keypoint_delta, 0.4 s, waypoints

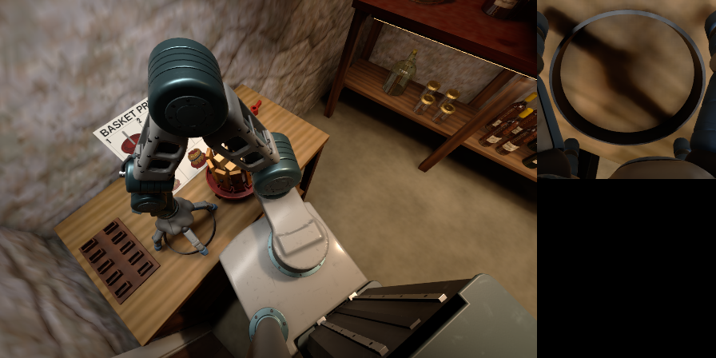R -262 708 204, 0 100 0, 77 0 64, 160, tips 0 -103 152, 103 0 152, 0 103 152, -103 0 152. Base. Camera 739, 0 88 47, 100 0 0

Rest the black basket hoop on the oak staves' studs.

R501509500499499500499500500t500500500i499500500m500500500r501500500 B500500500
